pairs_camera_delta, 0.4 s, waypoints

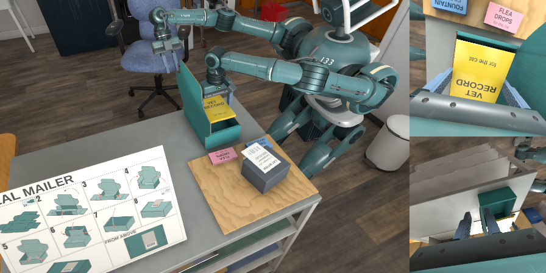R -137 -283 1081, 23 92 33, 91 -32 25, 30. L 42 -110 989, 3 72 69, -91 30 -27, 104. Base. Camera 757, 0 -69 -72

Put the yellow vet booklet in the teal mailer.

R: position x=+0 y=+0 z=+0 | L: position x=-15 y=-15 z=+21 rotation rx=+0.5 ry=-0.4 rz=+0.4 grip=-10 | base forward=+0 left=+0 turn_left=+0.0
